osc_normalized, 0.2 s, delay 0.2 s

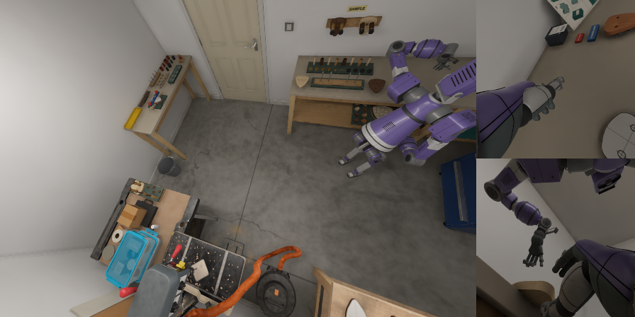R 299 90 98, 81 58 0, 0 0 100, 53, tips 15 12 124, 21 80 125, 4 81 125, -12 80 122. L 438 268 271, -17 -4 -98, -97 -19 17, 0, tips 64 -96 80, 23 -81 105, 5 -84 111, -13 -78 106. Base. Camera -1166 -368 1553, -6 43 -90, 92 -33 -21

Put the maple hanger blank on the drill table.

[0.097, 0.069, 0.000, 0.000, 0.000, 0.000, 0.06, 0.000, -0.006, 0.000, 0.000, -0.005, 0.000, 0.000, -0.013, 0.000, 0.000, -0.011, 0.000, 0.000, 0.000, 0.000, 0.000, 0.000, 0.000, 1.00, 0.000, 0.000, 0.000, 0.000, 0.000, 0.000, 0.000, 0.000, 0.000, 0.000, 0.000, 0.000, 0.000, 0.000, 0.000]
